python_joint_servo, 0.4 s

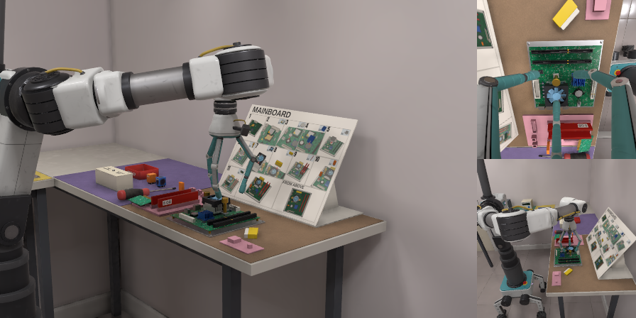R joints 114 52 -109 102 -81 82 82, 523 -208 86, 0 1 -100, -82 57 0, 70, tips 0 -42 199, 36 21 199, -36 21 199. Torso joints 269. Base. Camera -541 -1380 510, 67 71 -21, 73 -69 0
arm.servo_j([1.981, 0.913, -1.910, 1.779, -1.414, 1.433, 1.429])
arm.gripper.move(0.070)
arm.move_thumb(0.000, -0.042, 0.199)
arm.move_index(0.036, 0.021, 0.199)
arm.move_middle(-0.036, 0.021, 0.199)
torso.move(0.269)
base.move(0.000, 0.000, 0.000)

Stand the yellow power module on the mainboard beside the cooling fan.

arm.servo_j([1.944, 1.020, -1.891, 1.781, -1.458, 1.447, 0.747])
arm.gripper.move(0.071)
torso.move(0.270)
